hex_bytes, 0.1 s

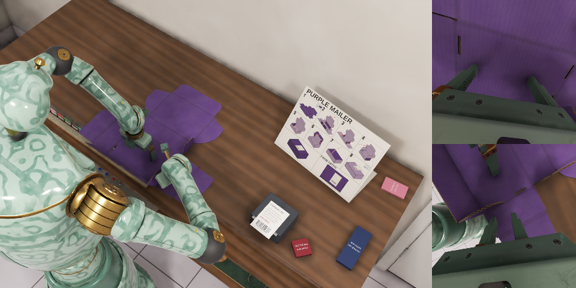R -131 1436 826, -17 90 39, 80 -11 59, 30. L -252 1478 960, 3 100 4, 82 0 -57, 108. Base. Camera 1493, 2 83 56, 100 -2 0

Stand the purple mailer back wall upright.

81395282282B70F7485C6800800800800800800041800800800
